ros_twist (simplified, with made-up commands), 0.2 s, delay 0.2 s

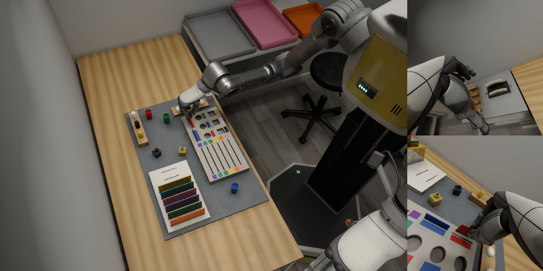R 479 -509 96, 9 -2 -100, 95 -29 9, 0, tips 17 41 135, 18 53 135, 7 49 68, -11 47 60. L 648 223 557, 0 0 -100, -100 0 0, 104, tips 9 10 133, 25 -112 135, 7 -113 135, -11 -113 131. Base. Camera 920 199 1156, -34 -46 -82, -81 59 0

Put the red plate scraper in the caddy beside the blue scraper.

right_twist: {linear: {x: 0.006, y: -0.004, z: -0.015}, angular: {x: 0.10, y: 0.21, z: -0.17}}
right_gripper: {position: 0.000}
right_thumb: {thumb_x: 0.002, thumb_y: 0.007, thumb_z: -0.002}
right_index: {index_x: 0.000, index_y: 0.000, index_z: 0.000}
right_middle: {middle_x: 0.000, middle_y: 0.000, middle_z: 0.000}
right_ring: {ring_x: 0.000, ring_y: 0.000, ring_z: 0.000}
left_twist: {linear: {x: 0.000, y: 0.000, z: 0.000}, angular: {x: 0.00, y: 0.00, z: 0.00}}
left_gripper: {position: 0.104}
left_thumb: {thumb_x: 0.000, thumb_y: 0.000, thumb_z: 0.000}
left_index: {index_x: 0.000, index_y: 0.000, index_z: 0.000}
left_middle: {middle_x: 0.000, middle_y: 0.000, middle_z: 0.000}
left_ring: {ring_x: 0.000, ring_y: 0.000, ring_z: 0.000}
cmd_vel: {linear: {x: 0.000, y: 0.000}, angular: {z: 0.00}}
